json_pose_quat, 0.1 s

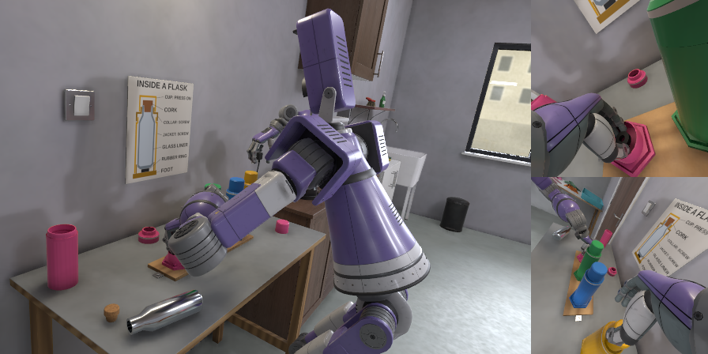R 446 -240 297, 0 0 -100, 54 84 0, 47, tips 15 16 124, 24 78 125, 6 78 125, -10 41 66. L 444 200 57, 1 0 -100, -97 -26 -1, 19, tips 14 -27 124, 24 -61 125, 6 -61 125, -11 -43 56. Base. Camera -240 931 571, 47 -85 -24, -85 -51 13
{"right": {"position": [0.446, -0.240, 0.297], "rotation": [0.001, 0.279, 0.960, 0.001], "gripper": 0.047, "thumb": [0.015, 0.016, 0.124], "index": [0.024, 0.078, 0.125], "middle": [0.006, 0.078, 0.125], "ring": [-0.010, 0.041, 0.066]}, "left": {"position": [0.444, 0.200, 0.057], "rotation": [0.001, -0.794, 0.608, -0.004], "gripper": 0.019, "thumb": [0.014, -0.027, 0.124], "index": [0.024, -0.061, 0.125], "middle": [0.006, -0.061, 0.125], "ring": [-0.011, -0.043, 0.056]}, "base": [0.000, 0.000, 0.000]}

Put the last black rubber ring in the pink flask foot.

{"right": {"position": [0.446, -0.240, 0.296], "thumb": [0.016, 0.015, 0.124], "middle": [0.007, 0.077, 0.125]}, "left": {"position": [0.444, 0.200, 0.056], "rotation": [0.000, -0.794, 0.608, -0.003], "gripper": 0.021, "index": [0.024, -0.062, 0.125], "middle": [0.006, -0.062, 0.125], "ring": [-0.011, -0.043, 0.055]}}
